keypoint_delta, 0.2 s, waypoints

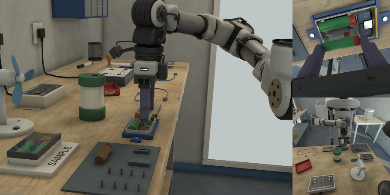R 9 232 777, 0 100 0, 16 0 99, 64. Camera 291, 1 25 97, 100 -3 0

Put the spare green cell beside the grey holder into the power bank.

R499508500502499510499499490
